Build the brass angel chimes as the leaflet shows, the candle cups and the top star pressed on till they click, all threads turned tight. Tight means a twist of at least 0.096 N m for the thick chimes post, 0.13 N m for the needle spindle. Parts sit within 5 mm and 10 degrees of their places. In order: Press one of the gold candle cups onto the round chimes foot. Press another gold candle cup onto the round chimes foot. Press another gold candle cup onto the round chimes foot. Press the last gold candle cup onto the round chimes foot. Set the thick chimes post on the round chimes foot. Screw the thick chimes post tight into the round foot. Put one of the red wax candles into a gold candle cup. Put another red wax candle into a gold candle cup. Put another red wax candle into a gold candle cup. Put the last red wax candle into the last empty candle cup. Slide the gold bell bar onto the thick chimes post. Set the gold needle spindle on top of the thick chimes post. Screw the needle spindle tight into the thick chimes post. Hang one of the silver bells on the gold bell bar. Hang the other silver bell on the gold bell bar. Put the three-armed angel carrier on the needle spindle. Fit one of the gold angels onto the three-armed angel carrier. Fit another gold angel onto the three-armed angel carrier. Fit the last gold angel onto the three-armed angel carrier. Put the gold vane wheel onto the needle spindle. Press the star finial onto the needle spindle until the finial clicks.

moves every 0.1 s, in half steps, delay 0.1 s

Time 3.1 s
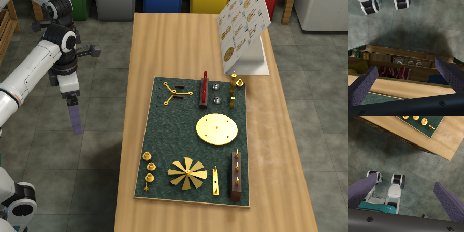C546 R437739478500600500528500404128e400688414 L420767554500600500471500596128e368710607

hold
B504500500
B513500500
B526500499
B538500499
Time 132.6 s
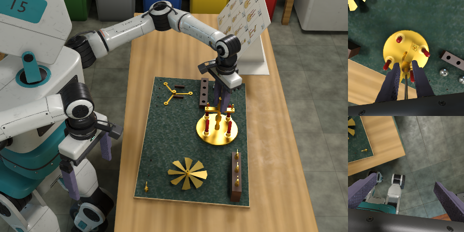C546 R455739424500600500452500412128e384688405 L550788535500600500440500580027e499730589

L500500500498384499500
L500500500498384499500
L500500500500384500500
L500500500500384500500e499488497
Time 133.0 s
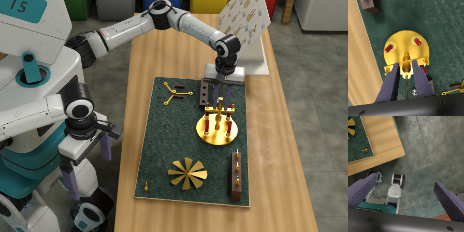C546 R455739424501600500452500412128e384688405 L550788535500600499400500505027e498729590

L500500500500382500500
L500498500500382500500
L500500500500384500500
L500500500500384500500
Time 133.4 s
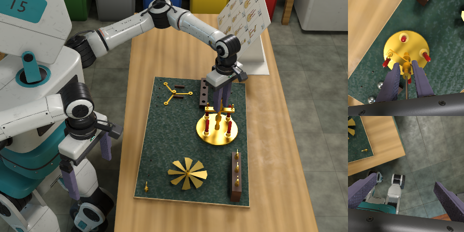C546 R455739424501600500452500412128e384688405 L550788535500600500432500426027e498727589

L500500500500384500500e496490499
L500500500500384500500
L500500500500384500500
L500500500500382500500
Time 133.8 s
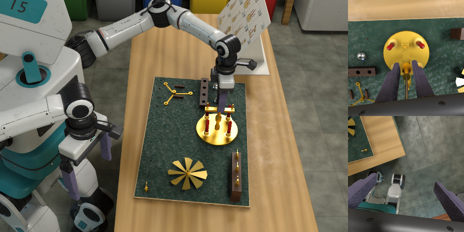C546 R455739424500600500452500412128e384688405 L550788535500600500513500401027e498725589

L500500500500382500500e499488497
L500500500500384500500
L500500500500384500500
L500500500500384500500
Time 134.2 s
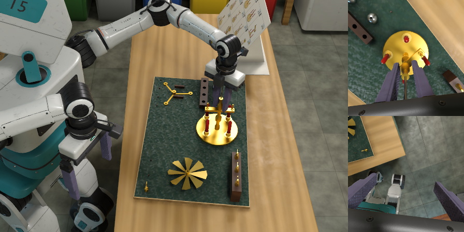C546 R455739424501600500452500412128e384688405 L550787535500600500585500447027e497724589

L500500500500384500500
L498500499500390500473e497488497
L500500500499428502500
L500498500500470500500
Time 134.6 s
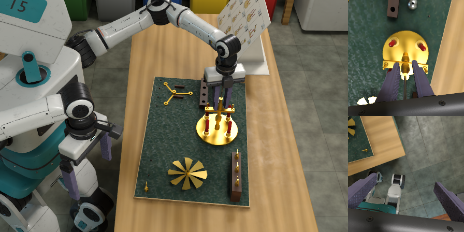C546 R455739424500600500452500412128e384688405 L550788535500600500596500529027e497722588

hold
hold
L502500501500500500500
hold
hold
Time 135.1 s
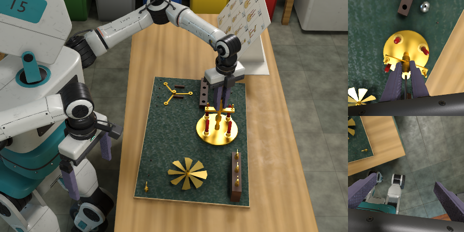C546 R455739424501600500452500412128e384688405 L550787535500600500591501542017e497722588

L502500501500548500500
L502500501500598500500
L502500501500616500500
L502500501500616500500
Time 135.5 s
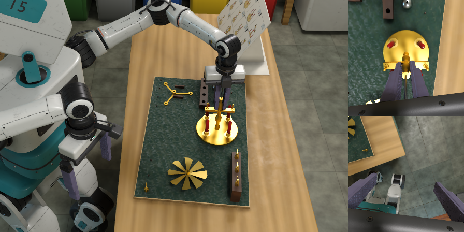C546 R455739424501600500452500412128e384688405 L550787535499600500600501497017e497723588

L504500501500616500500e500502500
L504500501500618500500
L504500501500618500500
L504502501500618500500
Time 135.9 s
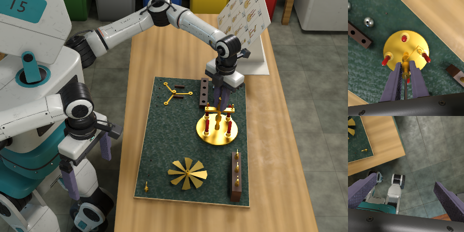C546 R455739424501600500452500412128e384688405 L550788535499600500562501421017e498724588

L504502501500618500500
L504502501498618499500e499504504
L504502501498618499500
L504500501501616498500
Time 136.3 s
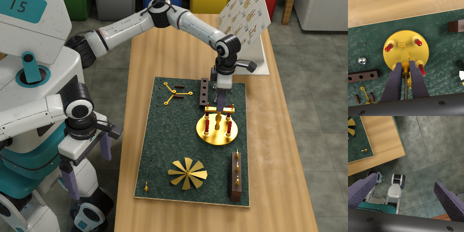C546 R455739424501600500452500412128e384688405 L550788535500600500479500402017e498726589

L504500501501616498500
L504500501498618499500
L504502501498618499500e502502501
L502502501500618500500
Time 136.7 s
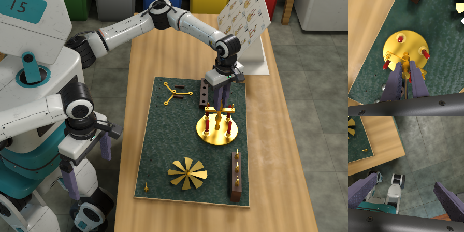C546 R455739424501600500452500412128e384688405 L550788535500600500411500454017e498728589

L502500501500618500500
L502500501498618499500
L502500501498616499500
L502500501500616500500
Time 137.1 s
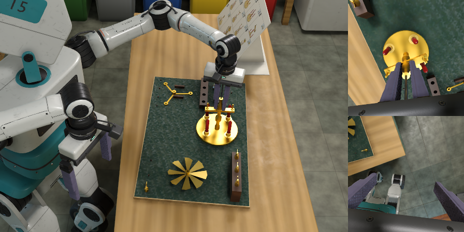C546 R455739424501600500452500412128e384688405 L550788535500600500408500539017e498729589

L502500501500616500500e501500498
L502500501500616500500
L502500501500616500500
L502500501500618500500
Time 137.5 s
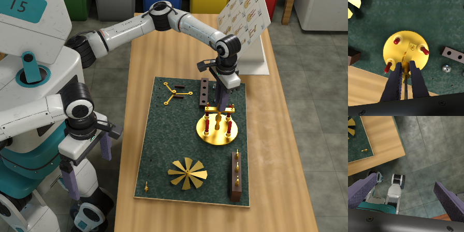C546 R455739424501600500452500412128e384688405 L550788535500600500470500595017e499730589

L502500501498618499500e499502502
L502500501498608499510
L502500501500570500500
L502500501500530500500
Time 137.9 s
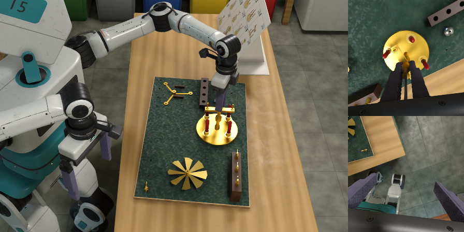C546 R455739424501600500452500412128e384688405 L550788535500600500543500590017e499731589

hold
hold
L500500500500500500500
hold
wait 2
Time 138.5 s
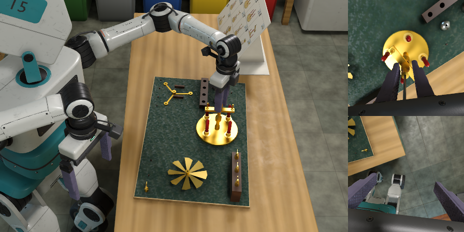C546 R455739424501600500452500412128e384688405 L550788535500600500555500584027e499731589

L500502500500450500500
L500500500500402500500
L500500500500384500500e497492501
L500500500500382500500
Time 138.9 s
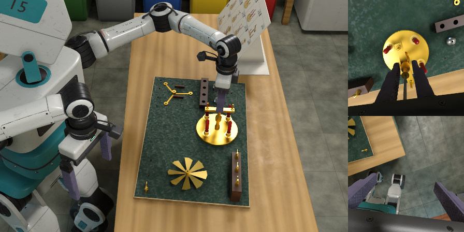C546 R455739424500600500452500412128e384688405 L550788535500600500511500599027e499731589

L498500499500382500500
L500500500500382500500
L500500500500382500500e497492501
L500500500500382500500
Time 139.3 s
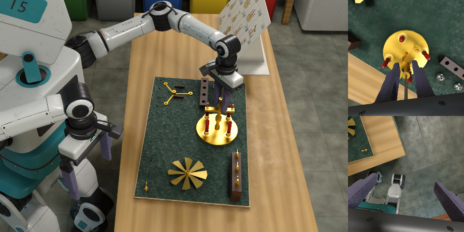C546 R455739424500600500452500412128e384688405 L550788535500600500439500579027e499730589

L500500500500382500500
L500500500500382500500
L500500500500382500500e499490497
L500500500500382500500
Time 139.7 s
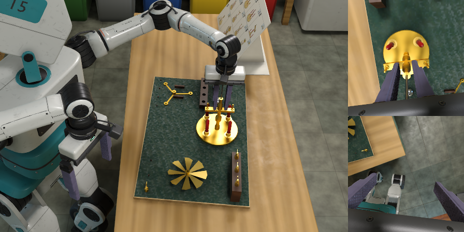C546 R455739424500600500452500412128e384688405 L550788535500600500400500491027e499729589

L500498500500382500500
L500500500500382500500
L500500500501382498500
L501500498501382498500e496488499
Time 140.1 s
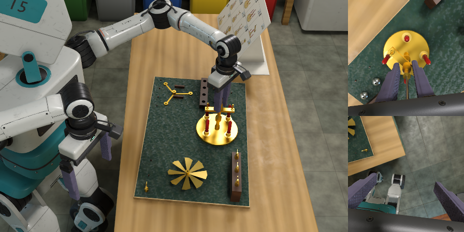C546 R455739424500600500452500412128e384688405 L550788535500600500444500417027e498727589

L500500500500382500500
L500500500500382500500
L500500500500382500500
L500500500500382500500
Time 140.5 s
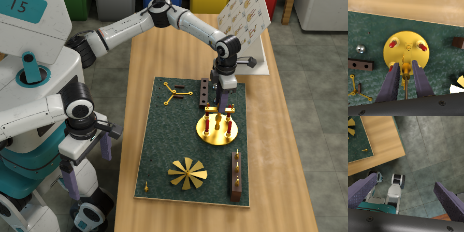C546 R455739424500600500452500412128e384688405 L550788535500600500529500404027e498726589

L500500500500382500500e500488496
L500500500500382500500
L500500500500382500500
L500500500500390500473
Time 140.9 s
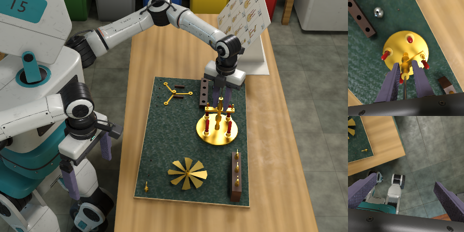C546 R455739424501600500452500412128e384688405 L550788535500600500592500462027e497724588

L500500500500428500500
L500500500500468500500
hold
hold
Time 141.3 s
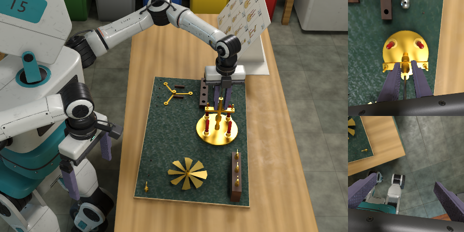C546 R455739424501600500452500412128e384688405 L550788535500600500600500506018e497723588

hold
L502500501
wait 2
L502500501500546500500
L502500501500592500500e501500498
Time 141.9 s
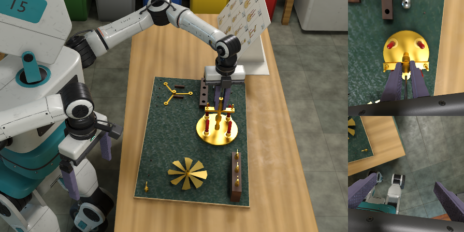C546 R455739424501600500452500412128e384688405 L550788535500600500600500502017e497723588

L502500501500610500500
L502500501500610500500
L502500501500610500500
L502500501500606500500
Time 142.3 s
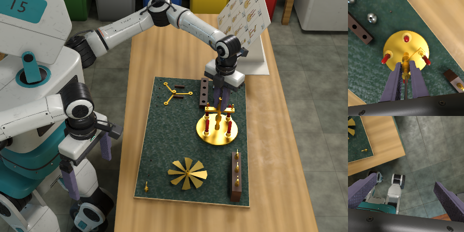C546 R455739424501600500452500412128e384688405 L550788535500600500570500429017e497724588

L502500501500580500500
L502500501500552500500
L502500501500538500500
L502500501500536500500e497496501
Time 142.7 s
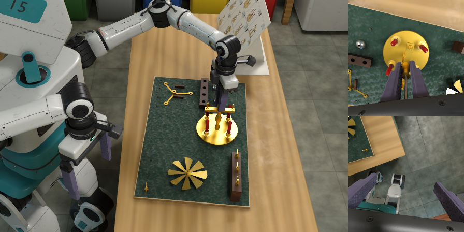C546 R455739424501600500452500412128e384688405 L550788535500600500524500403017e498726589

L502500501500536500500
L502500501500540500500
L502500501500566500500
L502500501500594500500
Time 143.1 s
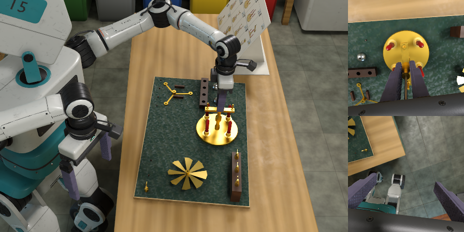C546 R455739424501600500452500412128e384688405 L550788535500600500493500400017e498726589

L502500501500608500500
L502500501500604500500e499502502
L502500501500578500500
L502500501500552500500
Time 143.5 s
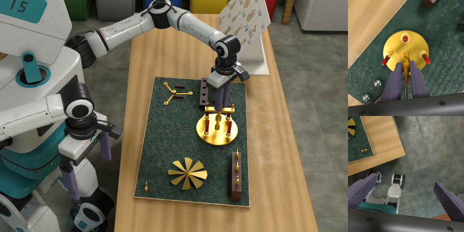C546 R455739424501600500452500412128e384688405 L550788535500600500427500432017e498727589

L500500500500496500500
hold
hold
hold
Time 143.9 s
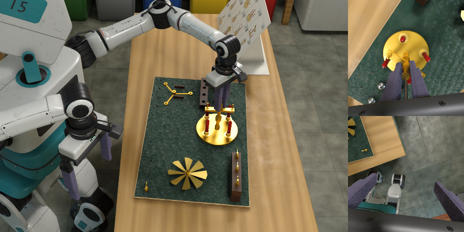C546 R455739424500600500452500412128e384688405 L550788535500600500424500435017e498727589

hold
L500500500500546500500
L500500500500592500500
L500500500500610500500
L499500502500614500500e500500500
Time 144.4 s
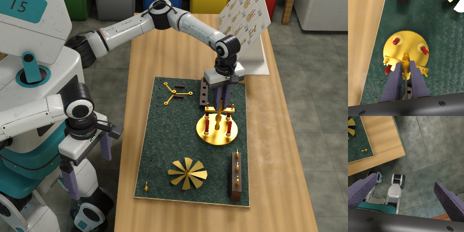C546 R455739424501600500452500412128e384688405 L550788535500600500404500473017e498728589

L501502503500616500500
L502502501500608500500
L500502500500568500500
hold
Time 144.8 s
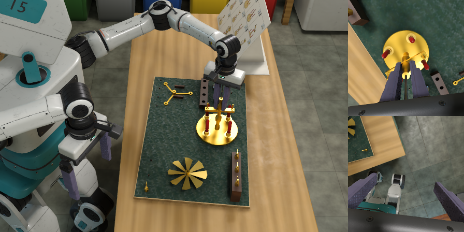C546 R455739424501600500452500412128e384688405 L550788535500600500413500548017e498729589

hold
hold
L501500498500500500517
hold
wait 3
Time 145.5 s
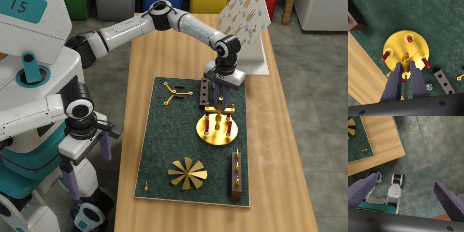C546 R455739424501600500452500412128e384688405 L550788535500600500415500552023e499729589

hold
L499486502
L500460500
L502438507501488498513
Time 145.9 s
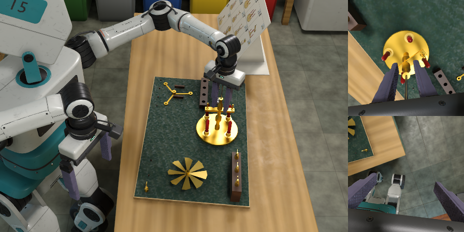C546 R455739424500600500452500412128e384688405 L550787535500600500415500552034e498729589

L502432524499466497500
L503456542498440495500
L505496560498416495500e479502544
L508530569496404494500e475514555
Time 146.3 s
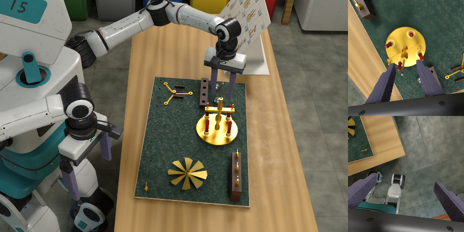C546 R455739424501600500452500412128e384688405 L550775540503600499404503529047e496725591

L508548569493400495500e471526560
L506562569491398495500e469534559
L508574569489398494500
L508586569489400494500
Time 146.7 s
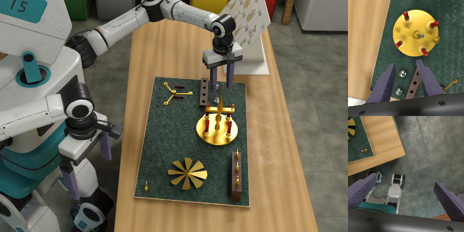C546 R455739424501600500452500412128e384688405 L552784555508600498410506457047e491730604

L506594569489404496500
L504586557489416496500
L503564542491436496500
L503538525494462498500
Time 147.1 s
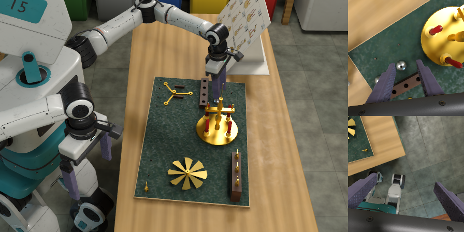C546 R455739424500600500452500412128e384688405 L553801568512599497454503411047e484740614

L502516511498484499500
hold
hold
hold
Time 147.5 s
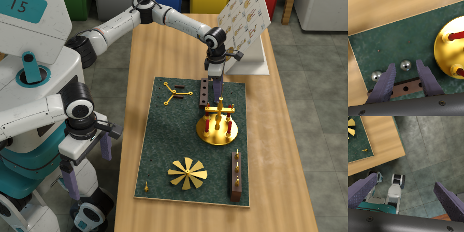C546 R455739424501600500452500412128e384688405 L554808572514599497477500403047e482742616

L502518501
L502538501500502500500
L501542503
L500534500
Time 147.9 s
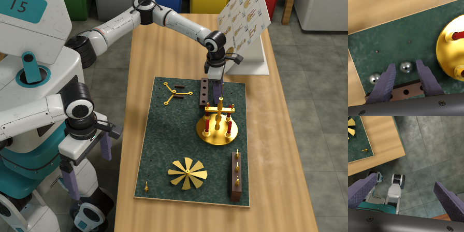C546 R455739424500600500452500412128e384688405 L554814573514599497476500403047e482742616

L500520500
hold
hold
L500498500500500500480
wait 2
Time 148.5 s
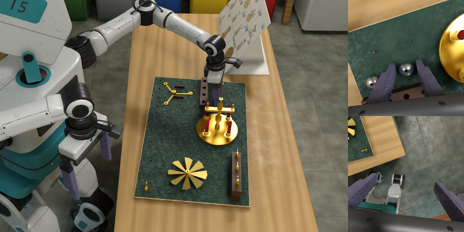C546 R455739424501600500452500412128e384688405 L554817573514599497476500403047e482743616

hold
hold
hold
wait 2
L501474498
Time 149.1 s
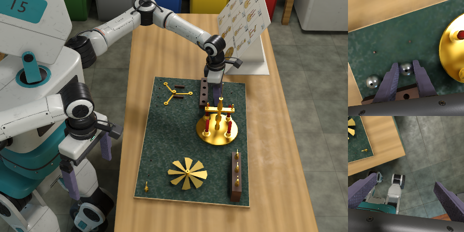C546 R455739424500600500452500412128e384688405 L554817573514599497476500403032e482743616

L500444496
L494416487e501478496
L489400477500502500500e505474493
L484396458500504500500e512472485
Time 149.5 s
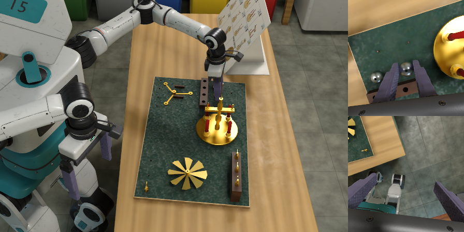C546 R455739424500600500452500412128e384688405 L554806571515599496476500403032e482741616

L478404438502506501500e517466477
L473416424502506501500
L467430411499506502500
L464456403499508502500
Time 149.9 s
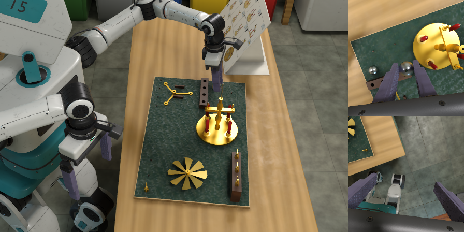C546 R455739424500600500452500412128e384688405 L549785559515599497472501404032e485734611

L465478401500508500500
L471494419500506500500
L479498441497506501500e514484473
L490500470e505488487
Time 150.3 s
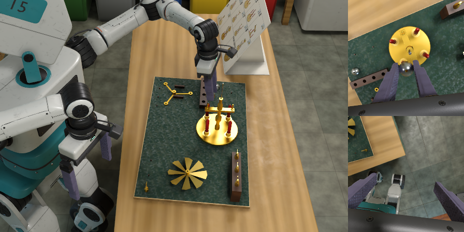C546 R455739424500600500452500412128e384688405 L542779539515599496467501405032e491728602

hold
hold
hold
L498512499
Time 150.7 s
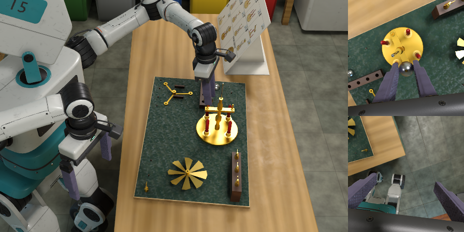C546 R455739424500600500452500412128e384688405 L540779535514599495466500406032e492727601

L498522499
L498526499
L500524500
L499528502
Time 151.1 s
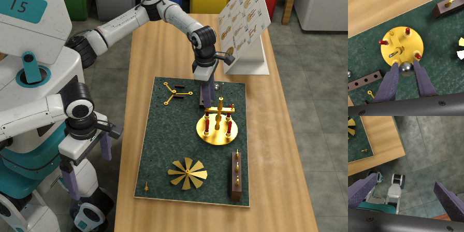C546 R455739424501600500452500412128e384688405 L540782535514599495466500406032e492728601

L499530502
L500520500
hold
hold
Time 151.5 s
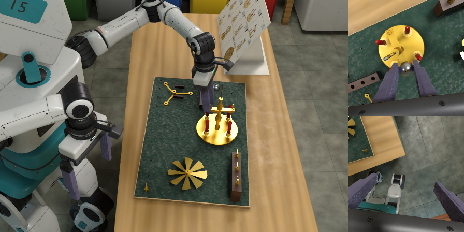C546 R455739424501600500452500412128e384688405 L540787535514599495466500406032e492730602

hold
L500502500
L500500500500500500510
L500500500500500500509
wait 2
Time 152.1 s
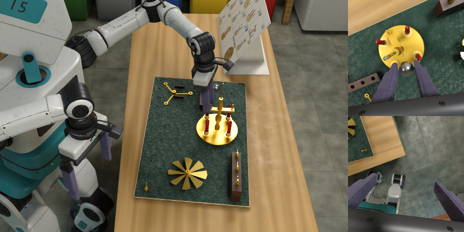C546 R455739424500600500452500412128e384688405 L540787535514599495466500406036e492730602

L500494500
L501472503
L503452510500500500506
L511458545500498500500
